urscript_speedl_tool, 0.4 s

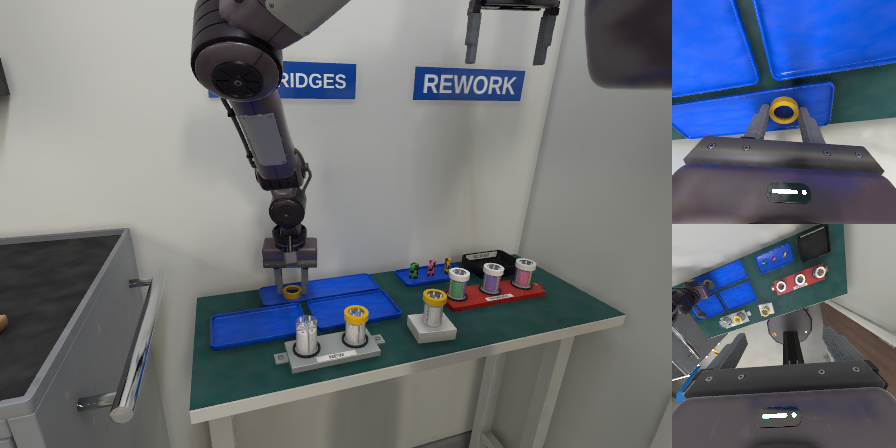R 286 -57 683, 0 100 0, 100 0 8, 110. L -90 415 723, -1 98 21, -100 0 -5, 42. Base. Camera 439, 1 34 94, 100 -2 0

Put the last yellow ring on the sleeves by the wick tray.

speedl(in_tool([0.000, 0.000, 0.000, 0.00, 0.00, 0.00]), a=5) # right
rq_move(0) # right
speedl(in_tool([-0.009, -0.005, -0.151, 0.00, 0.00, 0.00]), a=5) # left
rq_move(162) # left
set_base([0.000, 0.000, 0.000])
